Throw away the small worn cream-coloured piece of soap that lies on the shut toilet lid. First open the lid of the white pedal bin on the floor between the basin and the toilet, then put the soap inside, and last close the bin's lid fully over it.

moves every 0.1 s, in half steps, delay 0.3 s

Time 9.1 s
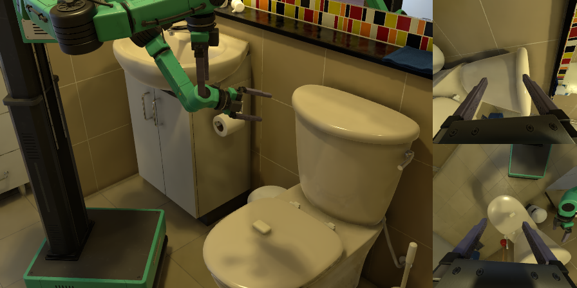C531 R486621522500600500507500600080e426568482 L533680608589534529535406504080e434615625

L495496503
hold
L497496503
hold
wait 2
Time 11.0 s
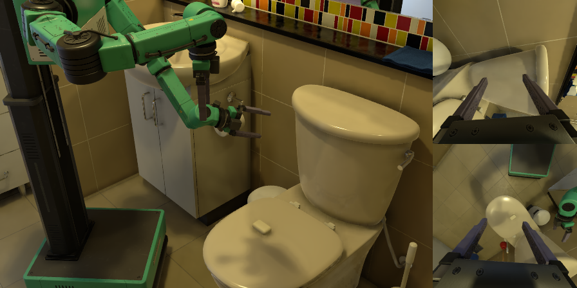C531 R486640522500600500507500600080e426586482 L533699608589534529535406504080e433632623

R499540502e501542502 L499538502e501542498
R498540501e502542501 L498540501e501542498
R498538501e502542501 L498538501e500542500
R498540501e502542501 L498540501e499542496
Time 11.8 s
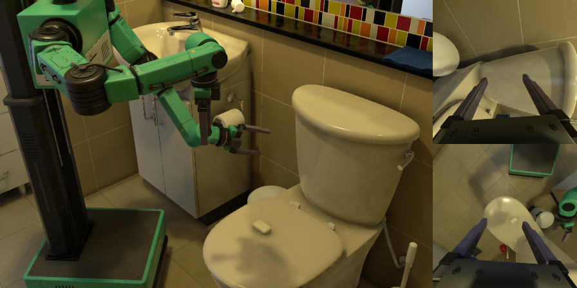C531 R486658522500600500507500600080e426604482 L533717608589534529535406504080e433650623

R498540501e502540501 L499538502e499540496
R498538501e502540501 L498538501e500542500
R498538501e502542501 L498538501e501542502
R499540502e502544501 L498540501e501542498
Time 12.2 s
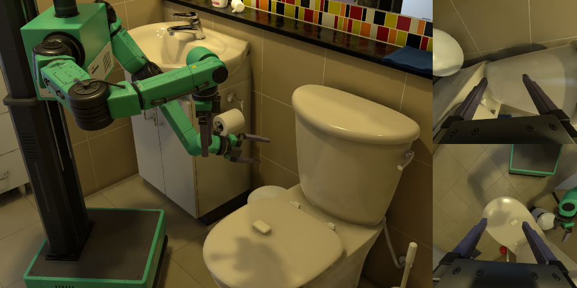C531 R486667522500600500507500600080e426613482 L533726608589534529535406504080e433659623

R499540502e502544501 L499538502e501542498
R498540501e502542501 L498538501e501542498
R498536501e502540501 L498534501e501540504
R498528501e502538501 L498528501e502540515
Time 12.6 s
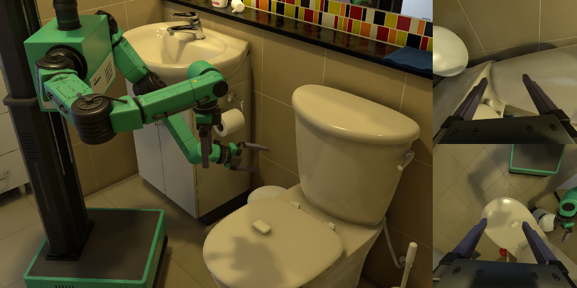C531 R486676522500600500507500600080e426622482 L533735608589534529535406504080e433668623

R499518502e502530501 L499518502e504532518
R499508502 L499508502e502518507
hold
hold
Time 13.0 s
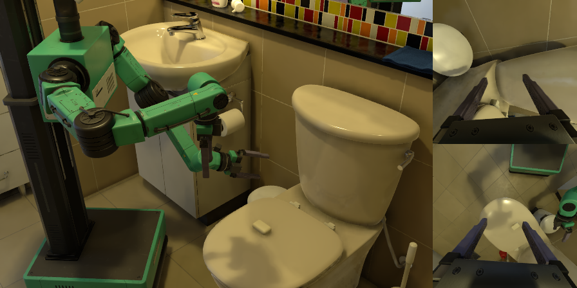C531 R486683522500600500507500600080e426630482 L532741608589535529535406504080e434676626

hold
hold
L498500499
R498504499 L498504499e501504496
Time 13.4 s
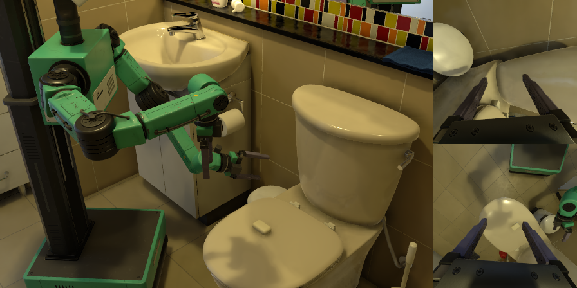C531 R486683522500600500507500600080e427630482 L533742608589534529535406504080e434677627

R498514499e500514500 L498512501e501514498
R498524501e502524501 L499522502e500524500
R499532502e502534501 L499532502e501534498
R499540502e502542501 L500540500e500540494
R499548502e502546501 L498548499e499542487
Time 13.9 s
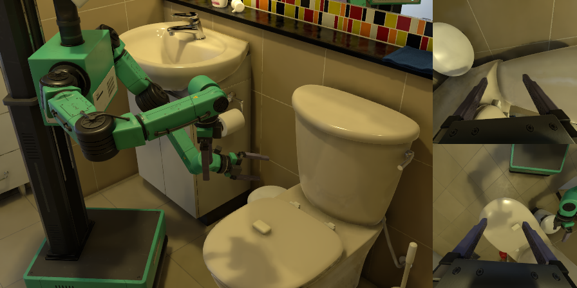C531 R486685522500600500507500600080e426633482 L532744608589534529535406504080e434680626

R498552501e500548500 L498550501e499542481
R498546499e500544500 L499544502e499540487
R498542499e500542500 L498544501e499540489
R498538501e502542501 L498538501e501542498
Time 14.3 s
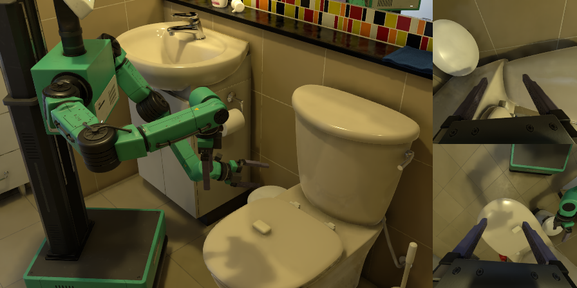C531 R486695522500600500507500600080e426642482 L532753608589534529535406504080e433689624

R499538502e502542501 L498538499e501542498
R499540502e502542501 L499540502e499542496
R499540502e502542501 L499540502e501542498
R498540501e500544500 L498540501e501542498
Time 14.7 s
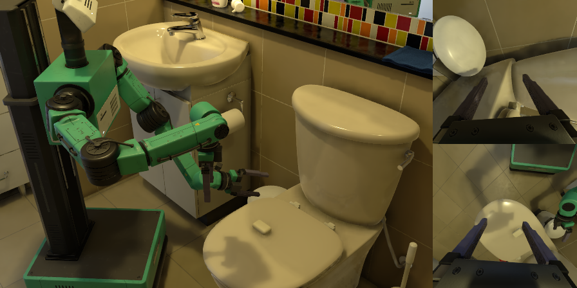C531 R486704522500600500507500600080e426651482 L532763608589534530535406504080e433697623

R498540501e500542500 L498538499e500540500
R498542499e500542500 L498540499e501540496
R500538500e502542501 L499538502e501540498
R499536502e502542501 L499536502e499542502
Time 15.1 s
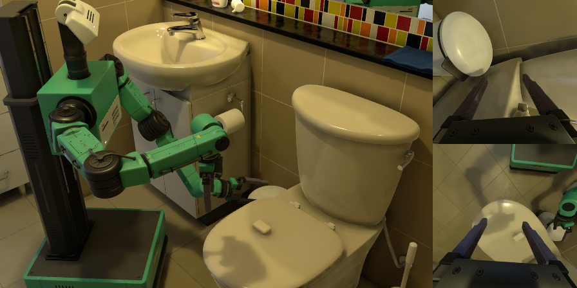C531 R486713522500600500507500600080e426660482 L532772608589534529535406504080e433706623

R498538501e502542501 L498538501e499542502
R498540501e500542500 L498540501e501540496
R500538500e502540501 L500536500e501540498
R499540502e502540501 L500538500e501540496
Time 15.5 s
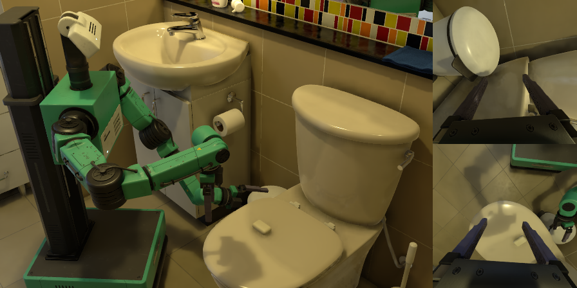C531 R486722522500600500507500600080e426669482 L532781608589534529535406504080e433715623

R499538502e502542501 L498540501e500542500
R498538499e500542500 L498538499e499542502
R500542500e500544500 L499550502e499544496
R504546501e500544500 L499564504e498544491
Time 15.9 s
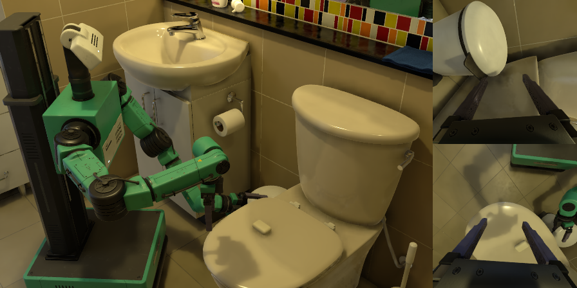C531 R486731522500600500507500600080e427678482 L532789608589534530534406504079e434724624

R508488502e502490501 L501506502498500501500e499492498
R503492503 Le499494498
hold
L501512502
